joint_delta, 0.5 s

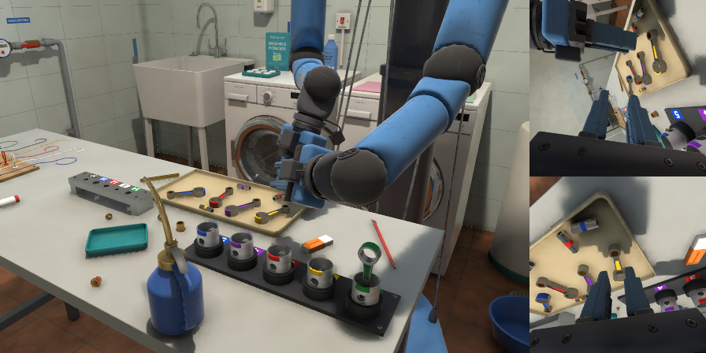R joints -41 -12 108 -20 -82 54, 385 -52 69, 41 -9 -91, 22 98 0, 22. L joints -2 23 56 65 -105 -43, 477 7 137, -36 -86 -35, 51 13 -85, 26. Torso joints 791. Base. Camera 1036 437 441, -70 -59 -40, -64 77 0

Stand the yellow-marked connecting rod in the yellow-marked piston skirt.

R532522399502589498500 L500499503500500502500 B500500500
